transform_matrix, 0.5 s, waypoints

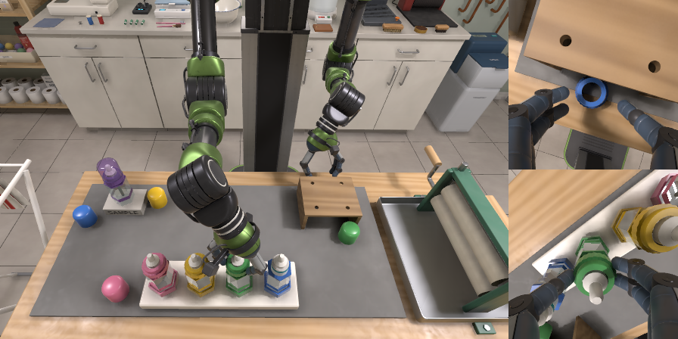R 737 -108 148, -1 -1 -100, -50 -86 1, 43, tips 0 -30 145, 12 30 146, -12 31 146. L 410 139 61, 32 13 -94, 21 -98 -6, 59, tips 0 39 145, 12 -37 146, -12 -37 147. Base. Camera 988 -84 734, -66 1 -75, 0 100 2
right matrix: 0.865 -0.502 -0.006 0.737 -0.502 -0.865 -0.011 -0.108 0.001 0.012 -1.000 0.148; gripper: 0.043; thumb: 0.000 -0.030 0.145; index: 0.012 0.030 0.146; middle: -0.012 0.031 0.146
left matrix: 0.922 0.210 0.324 0.410 0.176 -0.976 0.132 0.139 0.344 -0.064 -0.937 0.061; gripper: 0.059; thumb: 0.000 0.039 0.145; index: 0.012 -0.037 0.146; middle: -0.012 -0.037 0.147
base: 0.000 0.000 0.000

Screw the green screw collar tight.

right matrix: 0.404 -0.915 0.000 0.738 -0.915 -0.404 0.001 -0.107 -0.001 -0.001 -1.000 0.150; gripper: 0.028; thumb: 0.000 -0.026 0.144; index: 0.012 0.027 0.145; middle: -0.012 0.028 0.145
left matrix: 0.922 0.210 0.324 0.410 0.176 -0.976 0.131 0.139 0.344 -0.064 -0.937 0.061; gripper: 0.058; thumb: 0.000 0.037 0.146; middle: -0.012 -0.036 0.146
base: 0.001 0.000 0.000
